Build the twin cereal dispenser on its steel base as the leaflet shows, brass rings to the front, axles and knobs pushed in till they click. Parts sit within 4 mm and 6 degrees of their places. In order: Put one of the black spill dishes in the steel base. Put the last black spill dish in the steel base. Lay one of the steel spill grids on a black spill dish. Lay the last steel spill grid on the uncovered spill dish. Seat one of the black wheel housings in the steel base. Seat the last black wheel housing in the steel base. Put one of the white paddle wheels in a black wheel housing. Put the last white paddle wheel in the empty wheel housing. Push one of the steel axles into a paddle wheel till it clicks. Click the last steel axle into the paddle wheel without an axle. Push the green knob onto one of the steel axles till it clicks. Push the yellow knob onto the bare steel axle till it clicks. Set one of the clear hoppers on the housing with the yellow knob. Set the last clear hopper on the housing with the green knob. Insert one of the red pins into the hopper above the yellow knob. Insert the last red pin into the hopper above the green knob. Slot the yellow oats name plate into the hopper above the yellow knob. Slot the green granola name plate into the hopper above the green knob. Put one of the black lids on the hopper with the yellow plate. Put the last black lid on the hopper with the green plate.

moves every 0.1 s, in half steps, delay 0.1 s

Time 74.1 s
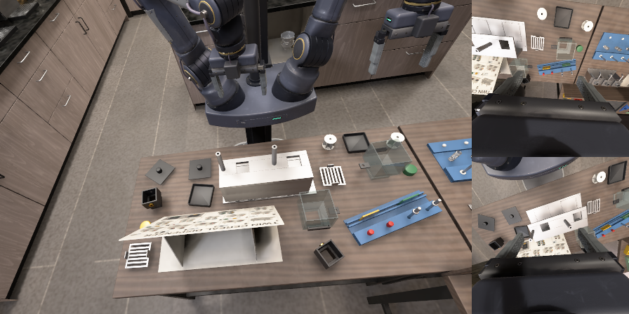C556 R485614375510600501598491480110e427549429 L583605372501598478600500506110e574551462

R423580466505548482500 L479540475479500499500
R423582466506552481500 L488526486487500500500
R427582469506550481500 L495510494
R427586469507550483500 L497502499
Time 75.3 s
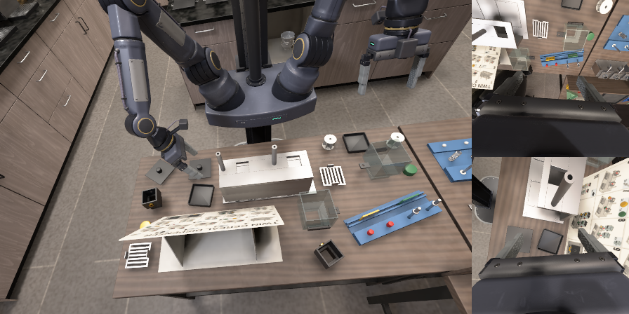C556 R442669354549587494524480405110e421556410 L579613366502594466600500506110e574551465

R442592477521538479500
R445588478521536479500
R454574483518528482500
R465554488513520487500
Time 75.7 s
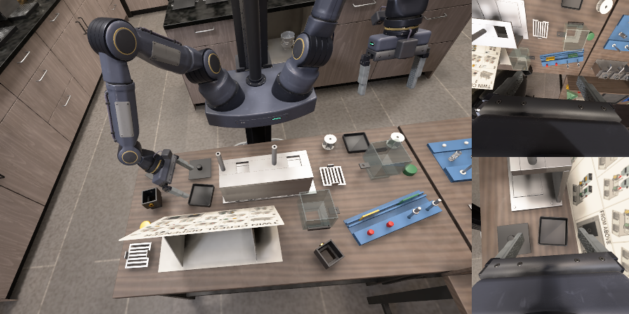C556 R430688349560580492496493400110e412572391 L579613366502594466600500506110e574551465

R479534493509514491500
R489520496504510496500
R496508500502504499500
hold
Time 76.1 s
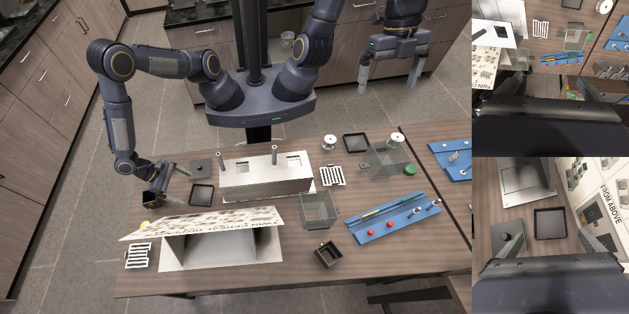C556 R425695347564576491487500401110e407581385 L579613366502594466600500506110e574551465

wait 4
L502498504
hold
L502498504
R501498502
hold
R504500503
R516514501
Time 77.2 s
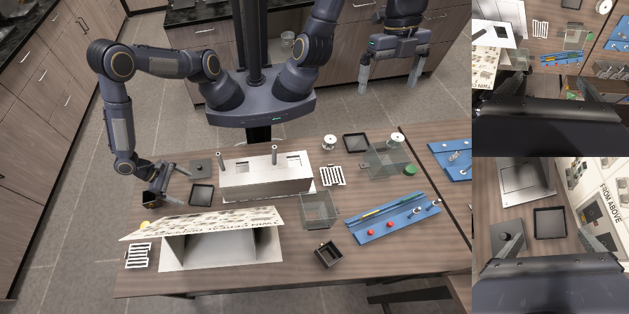C556 R425695347564577491487500401110e407581385 L579613367502594466600500506110e574551465

R528530497
R538540497
R538540497
R537538498
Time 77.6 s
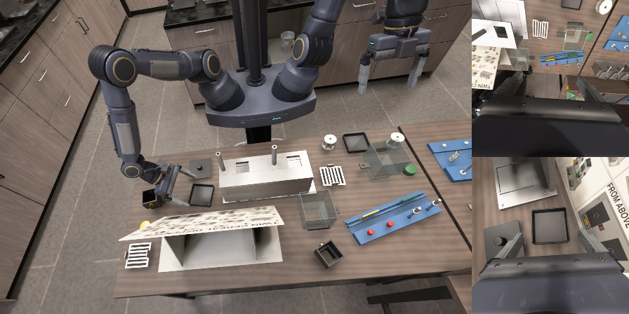C556 R431701346564577492487500401110e407586381 L579613367502594466600500506110e574551465

R528532497
R520524499
R513514500500502500460
R507506501500502500460
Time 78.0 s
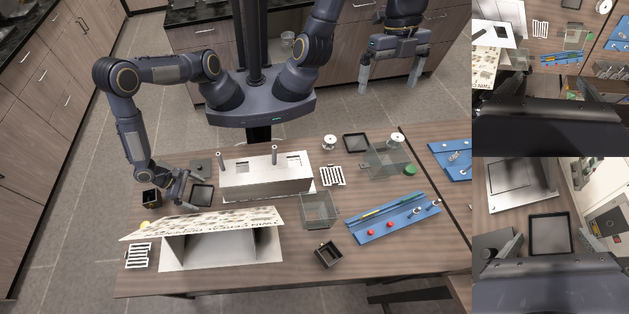C556 R436707346564577492487500401110e407590378 L579613367502594466600500506110e574551465

R505502502500500500460
hold
R501500502500500500460
R501500502500500500490
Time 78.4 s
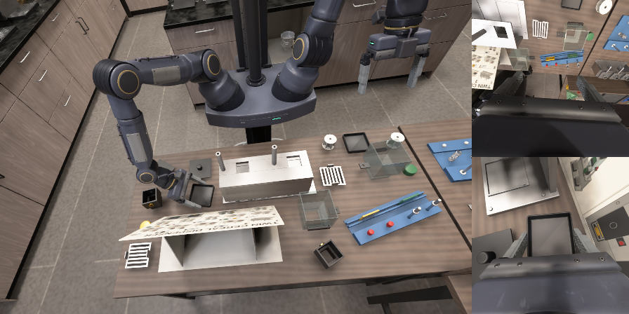C556 R437708345564577491486500401089e407590378 L579613367502594466600500506110e574551465

R501500502500500500490
R501500502500500500490
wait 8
R501474506501502502500
R504448518504506504500
R515438548510518511500
R528450580518530518500
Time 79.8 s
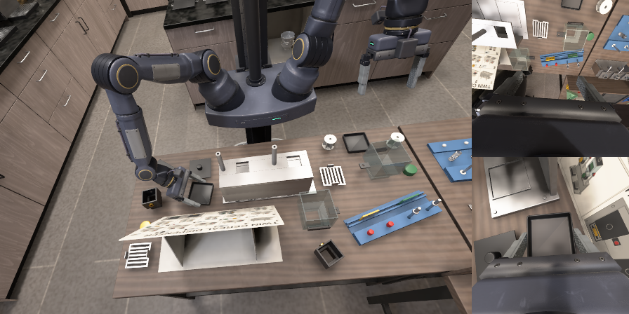C556 R438704347562578491484501401089e409585380 L579613366502594466600500506110e574551465

R540460599522540522500
R546472598521542525500
R559474589519546524500
R570474579516548523500
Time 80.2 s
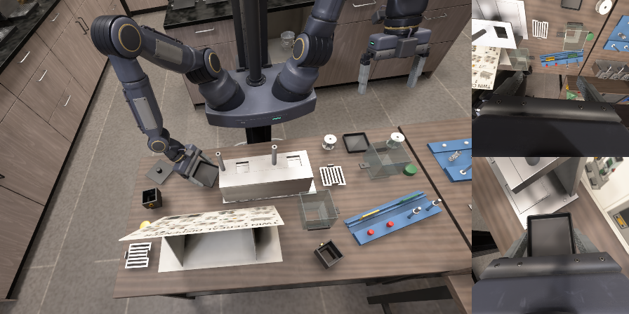C556 R446695367545589487455510412089e419565395 L579613367502594466600500506110e574551465

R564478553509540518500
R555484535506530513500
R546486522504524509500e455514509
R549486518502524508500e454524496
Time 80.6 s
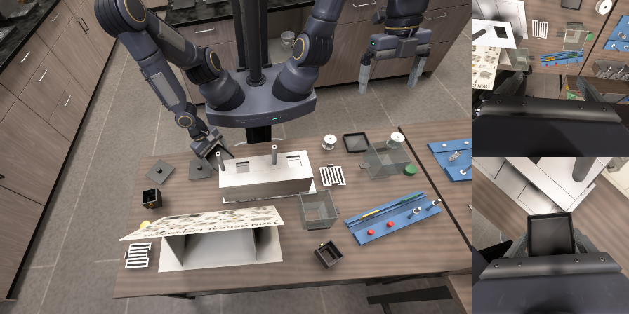C556 R458691376531594483433509426089e420562400 L579613367502594466600500506110e574551465

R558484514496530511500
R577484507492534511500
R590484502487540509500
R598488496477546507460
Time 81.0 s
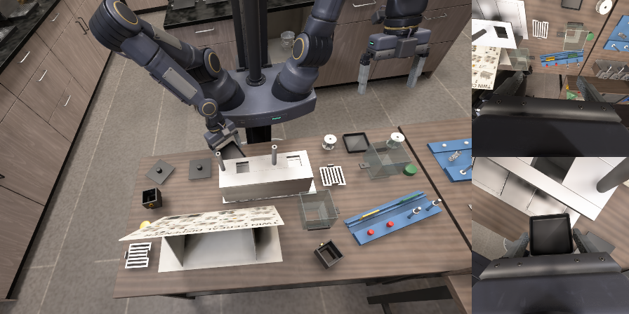C556 R473688379518595476417501445079e420569389 L579613367502594466600500506110e574551465

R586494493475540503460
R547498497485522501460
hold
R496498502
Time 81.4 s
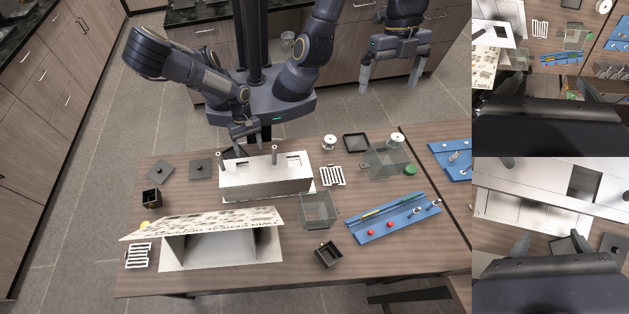C556 R487687378508592461407493465072e436575377 L579613366502594466600500506110e574551465

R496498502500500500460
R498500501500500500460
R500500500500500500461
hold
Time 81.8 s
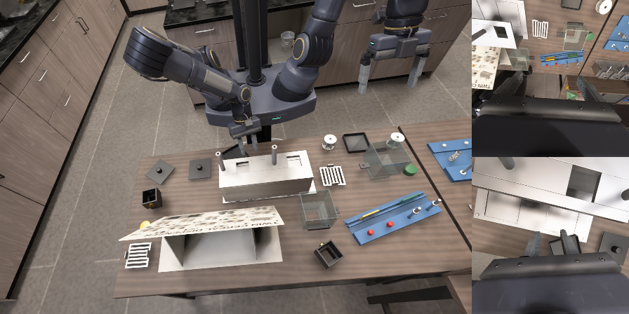C556 R487687378508592461407493465039e436575377 L579613367502594466600500506110e574551465

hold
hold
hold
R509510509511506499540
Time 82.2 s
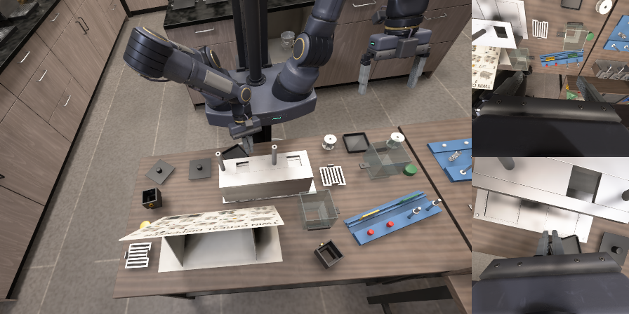C556 R487687378508592461407493465000e436575377 L579613367502594466600500506110e574551465

R518520518521510498540
R524522522524512499540
R520520519522512500540
R515516517518508500540
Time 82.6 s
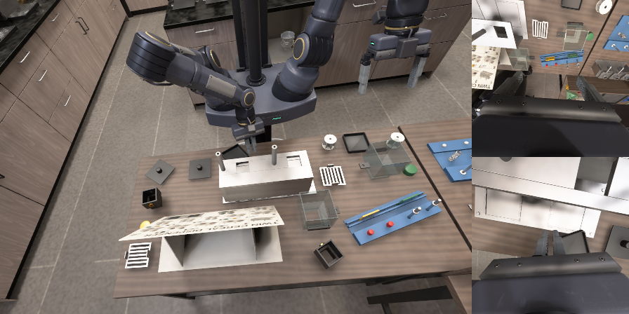C556 R490690380506596471405497470016e437577375 L579613367502594466600500506110e574551465

R510510511511506499540
R504504507506502499540
R501500502502500499540
R498498501500500500536
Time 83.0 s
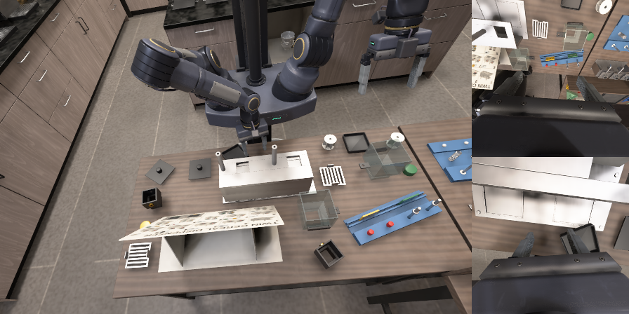C556 R492693383505598480404500474081e439580373 L579613367502594466600500506110e574551465

hold
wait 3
R498500501
hold
hold
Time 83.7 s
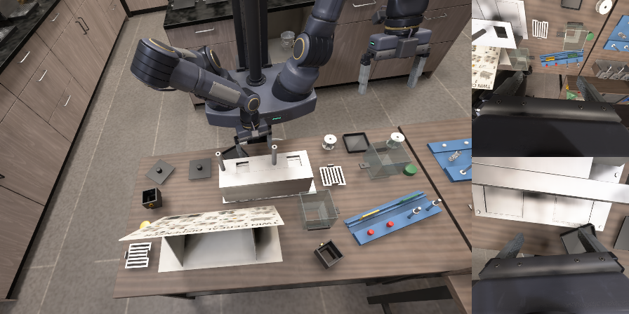C556 R492693382505598480403500474110e439579373 L579613367502594466600500506110e574551465

hold
B497497500
B489487500
B479475500
R492498506 B471466501
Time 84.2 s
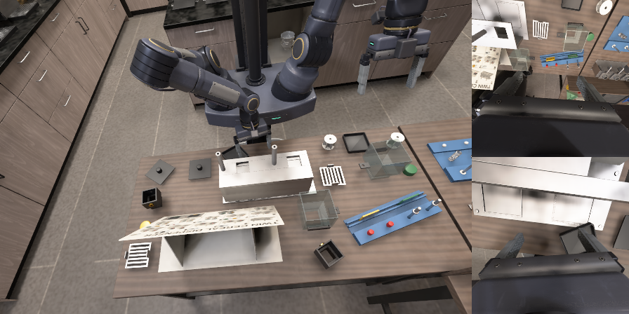C556 R490693384505598480403500474110e433579377 L577614369501594466600500506110e568551469

B468462501
B471465500
B477473500
B488486500
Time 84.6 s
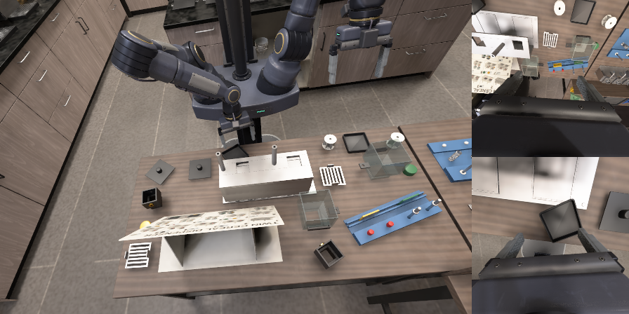C556 R475692396505598480404500474110e421579385 L562613380502594466600500506110e557551478

hold
hold
hold
hold
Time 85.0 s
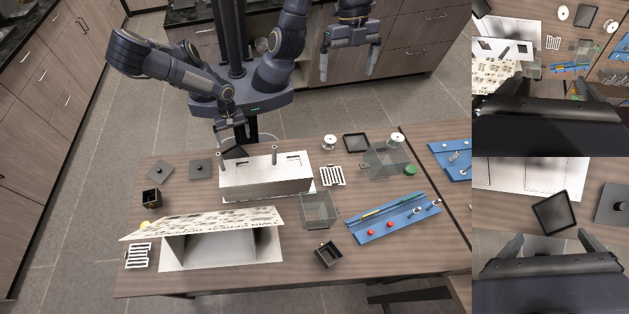C556 R472693398505598480404500474110e418580388 L559613382502594466600500506110e553551480

hold
hold
hold
R487500500500484500500
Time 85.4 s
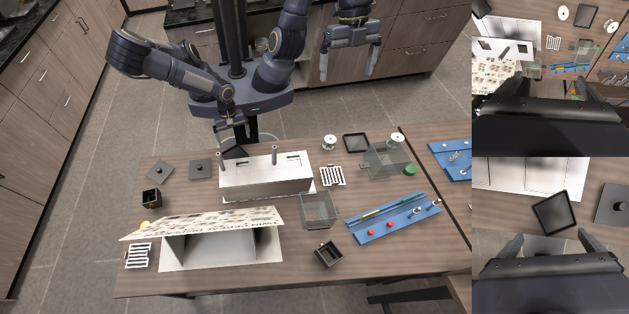C556 R471693398505598480404500474110e418580388 L558613382502594466600500506110e553551480

R475500499500468500500
R469498500500462500500
R473498500500464500500
R480500501500472500500
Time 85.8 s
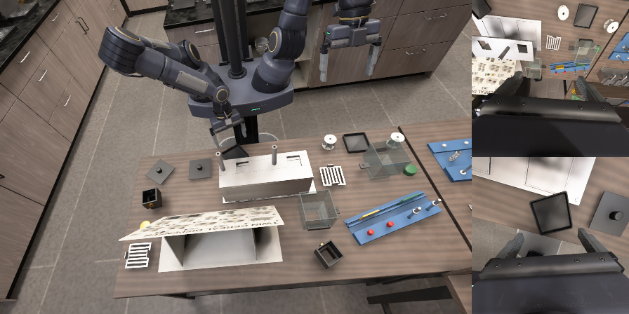C556 R467693398509598481410500457110e412578390 L558613382502594466600500506110e553551481

R487500500500482500500
hold
hold
hold
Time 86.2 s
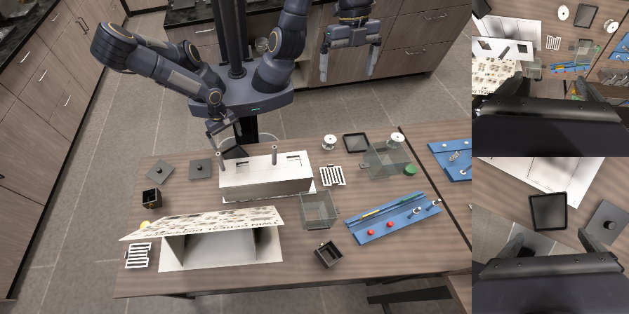C556 R465693397511598483417500445110e408577393 L558613382502594466600500506110e553551480

R502520499499500498500
R504540494
R507554492
R506552490
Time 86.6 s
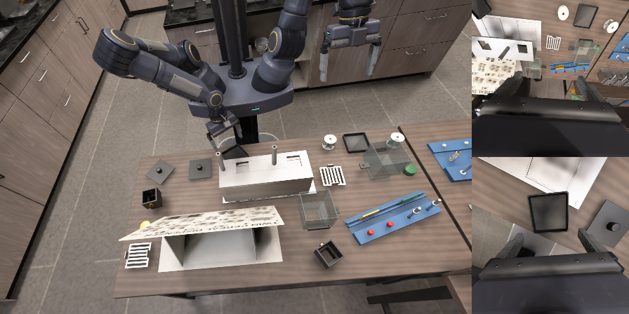C556 R465698396512598483417500445110e410584387 L558613382502594466600500506110e553551480

R505548493e506558463
R504538496e502550472
R503528496
R501518497500500500460
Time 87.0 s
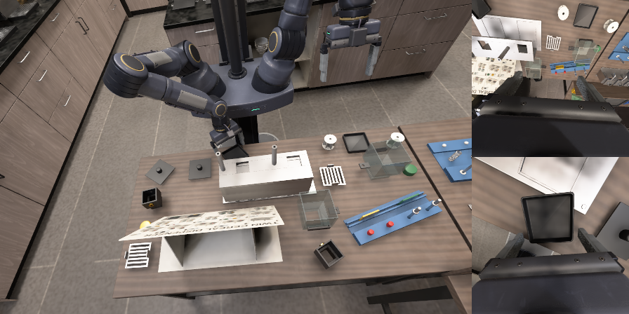C556 R466707395512598483417500445110e411593381 L558613382502594466600500506110e553551481

R500510500500500500460
R500504500500500500460
hold
R499500503500500500460
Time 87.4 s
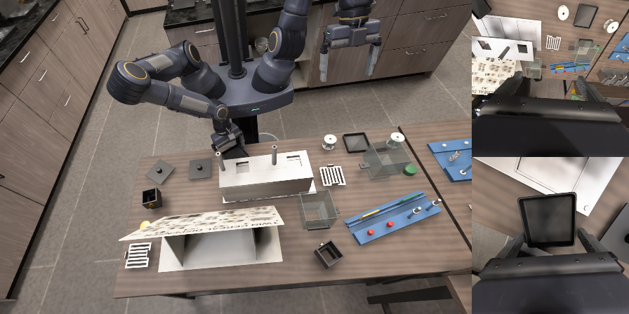C556 R467710394512598483417500445104e412596380 L558613382502594466600500506110e553551481

R499498503500500500460
R499498503500500500490
R500498500500500500490
R501500502499500498490
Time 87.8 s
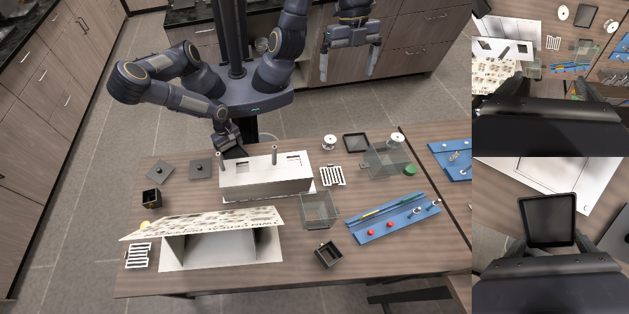C556 R467710394512598483417500445090e412596380 L558613382502594466600500506110e553551481

hold
hold
R498498501
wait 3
R500482500 L508520512496506502500
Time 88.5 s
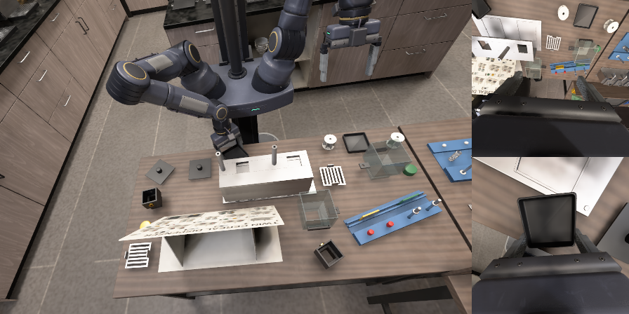C556 R467710394512598483417501445090e411596380 L558613382502594466600500506110e553551481

R504468498498502501500 L518546522494514505500
R507468492501508502500 L529572532488520508500
R510478484501516502500 L538588537485522510500
R514484478501520502500 L545598538482518513500
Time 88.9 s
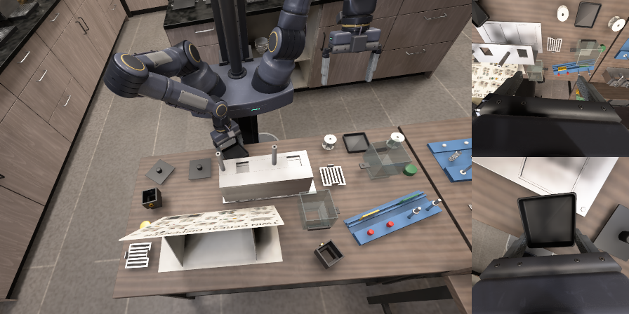C556 R467705393511598483415500447090e412590382 L562622386496592462600503497110e552552484

R515488477500520500500 L549602536480514514500
R515490477500518500500 L549602536486508512500
R514492478500520500500 L552606537491504509500
R515494477498520501500 L553608536
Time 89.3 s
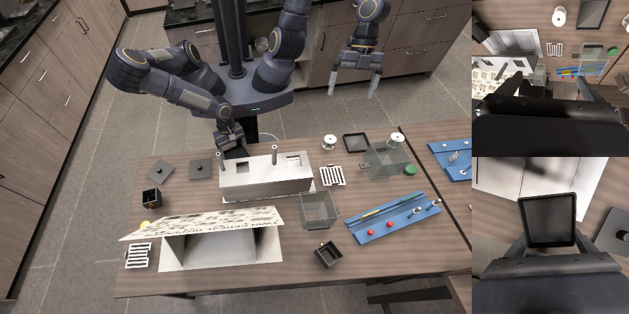C556 R471702388508598482408500461090e415588383 L573646394482585451598513486110e555551478

R516494479498518501500 L554608533502498499500
R517494476498520501500 L557614534504496496500
R520494472498524501500 L558612532505492488500
R523492466500528500500 L555608531504490485500
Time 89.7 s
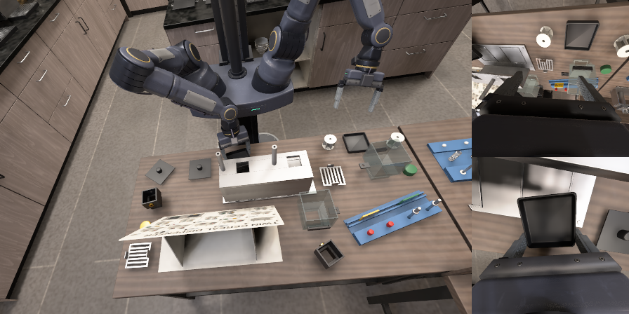C556 R474701383505598480404499473090e417588382 L583666400481586452598514487110e559551455

R523490462499530498500 L553604530504490485500
R520492468499524498500 L543584523504492485500
R512494479499514498500 L531562518503492487500
R504496489499506498500 L519538511502494490500
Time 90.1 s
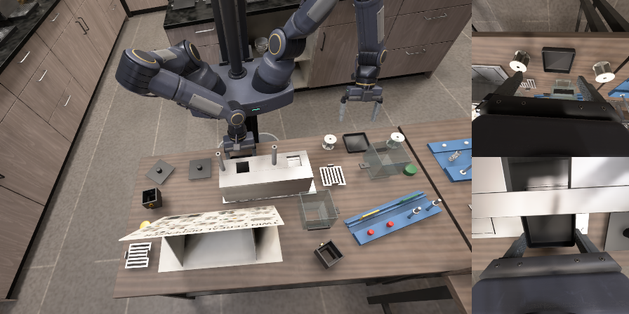C556 R479700376501598480400499492090e421589382 L594688405493589454600505494110e571562434

L511522508
R498498501 L504508503
hold
L498498501
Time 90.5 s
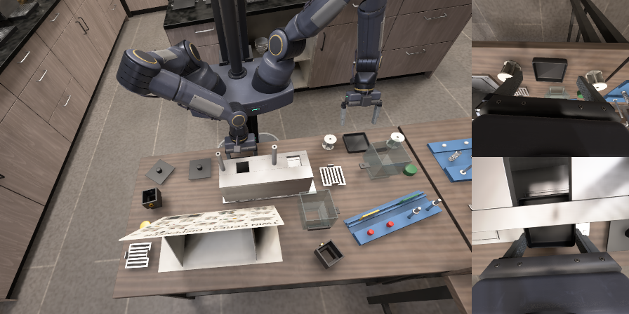C556 R479700374501598479400500495090e421589381 L597694407498589455600500497110e576566430

hold
R498500501
R496508497507500501500
R496516493514502502500
R496520491518502500500
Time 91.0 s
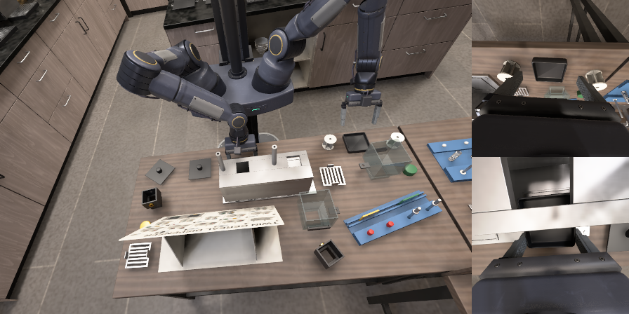C556 R479701374501598482400500495090e421590381 L597694407498589455600500496110e576566430

R498518492515500499500
R497514495513500500500
R498510496509500500500
R497512499
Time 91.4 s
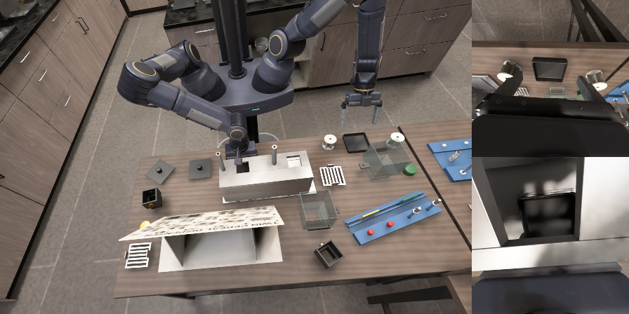C556 R479705372500600494400500495090e419596378 L597694407498589455600500496110e576566430

R498514501
R504508498
R508502494
hold
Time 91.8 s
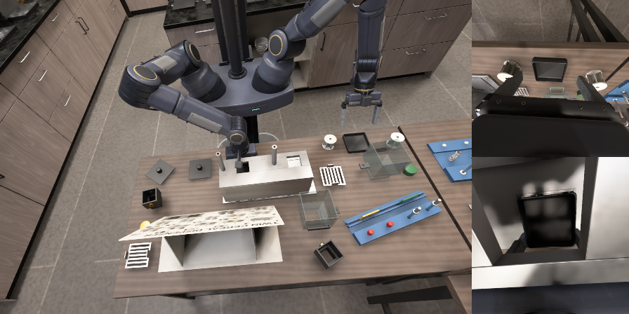C556 R480707371501600494400501495090e419598378 L597694407498589455600500496110e576566430

R502504499
R496504502
R495504503
hold
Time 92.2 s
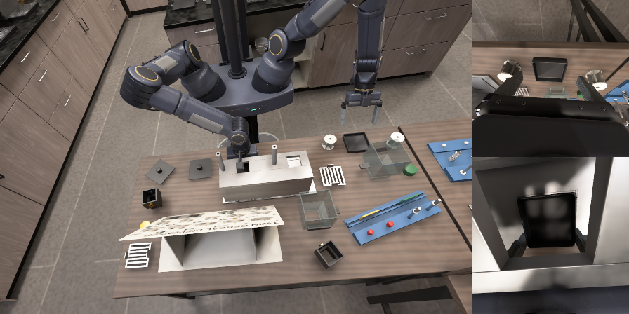C556 R480707371501600494400500495090e420598377 L597694407498589455600500496110e576566430

hold
R495504503500500500514 L497522486499494498500
R495502503 L495546471499488498500
L495558467
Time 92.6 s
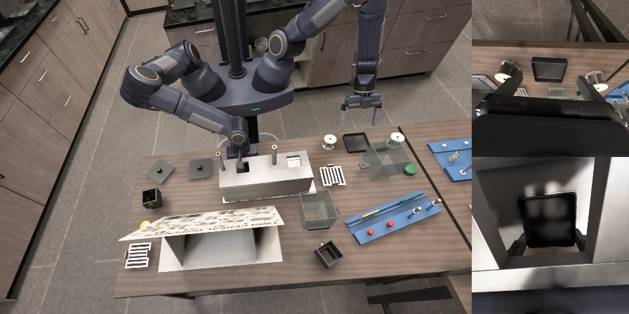C556 R480707371500600494400500495092e420598377 L597697405500589454600500499110e576568429

L498552474
L500540482499498498500
L496526488499498498460
L496510493500500500460
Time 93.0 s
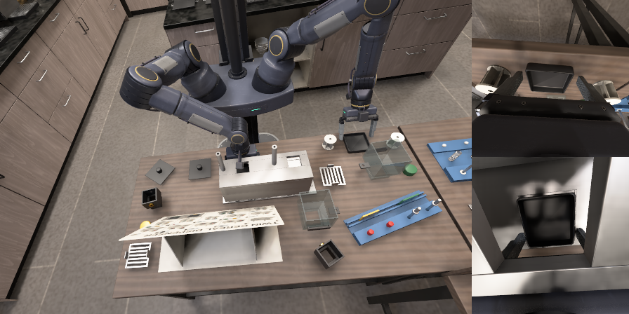C556 R480707371501600494400500495104e419598377 L597707399502589455600499502110e581578419

L498504496500500500460
L498500501500500500460
L499498503500500500460
L499498503500500500490
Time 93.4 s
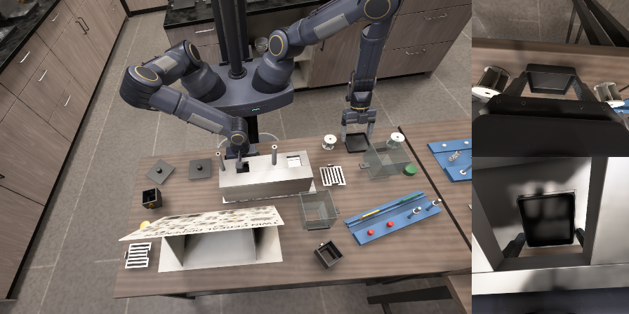C556 R480707371501600494400500495104e419598377 L597708398501589455600500502089e581579418

L499498503500500500490
L496498502500500500490
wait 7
L496498502
hold
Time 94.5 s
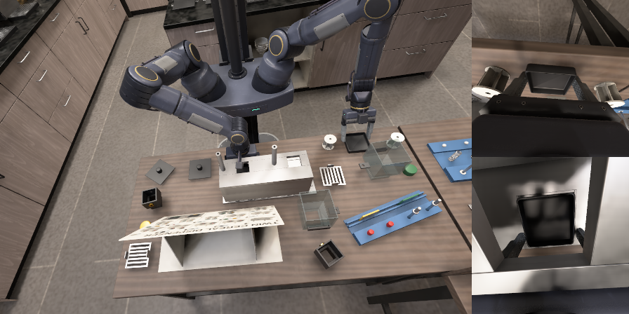C556 R480707371501600494400500495104e419598377 L596708399501589455600500502089e581579418

hold
hold
R499474512 L496472500
R495450521496500502500e490466516 L490446498505500497500
R479436526482502504500e497438530 L474422493515498490500
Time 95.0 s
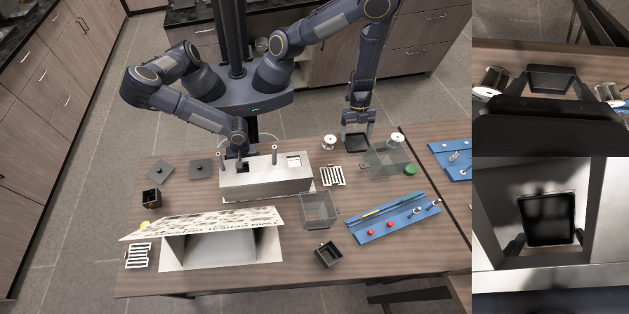C556 R480706372500600494400500495104e419597378 L596707398501589455600500502089e580578419

R461440524467504510500e508426539 L453420485526496485500
R442454513467502510500 L442436482525496483500
R429468501470500508500 L437454480521498483500
R425478492475498503500 L431470483515500486500
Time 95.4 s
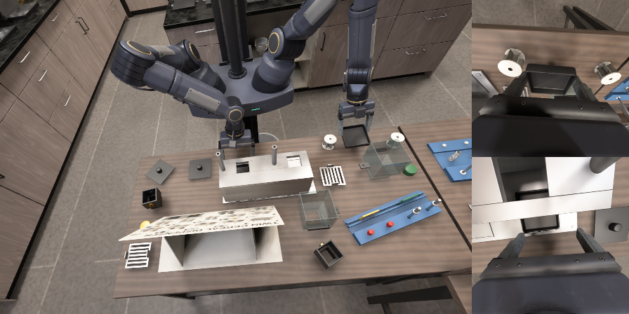C556 R473694376495597477400494497104e419583385 L589692396510594468599490504089e567561429

R428480491480496501500 L431480483510500488500e397482455
R433482491488494499500 L435490485505500491500
R435484490493492499500 L438494484501500493500
R432484489493492499500 L436494483501500493500
